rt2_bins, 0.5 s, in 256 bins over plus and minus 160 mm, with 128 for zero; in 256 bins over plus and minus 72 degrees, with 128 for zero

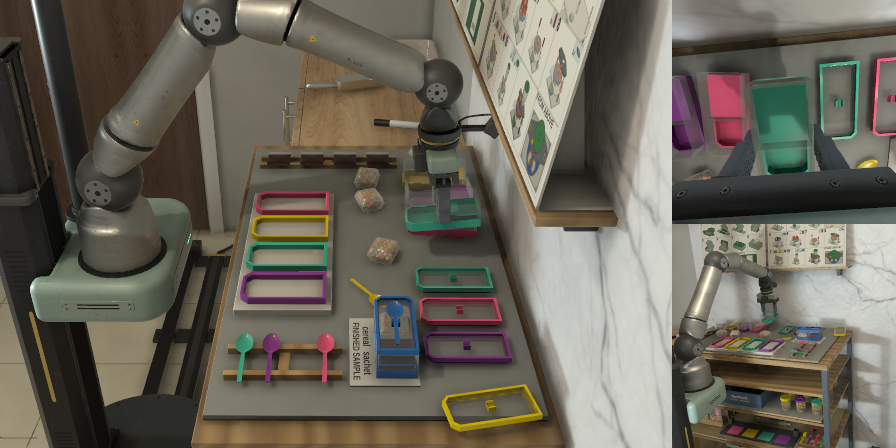R 627 -80 109, 9 0 -100, 0 -100 0, 57. Base. Camera 458 -1236 799, -1 85 -53, 100 1 0

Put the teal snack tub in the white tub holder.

0 47 117 132 128 136 128 128 128 128 128
